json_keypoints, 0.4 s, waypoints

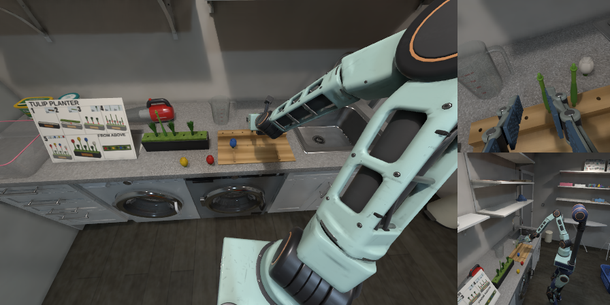R 612 73 177, 82 11 -56, 13 -99 -1, 36. Base. Camera -3 141 651, 64 6 -77, 9 -100 0
{"arm": {"points": [514.1, 59.7, 244.2, 608.9, 100.6, 176.9, 616.1, 45.2, 176.6]}, "base": [0.0, 0.0, 0.000]}

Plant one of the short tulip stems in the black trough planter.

{"arm": {"points": [519.6, 49.5, 242.1, 615.6, 87.3, 174.7, 621.3, 31.7, 174.9]}, "base": [0.1, 0.0, 0.000]}
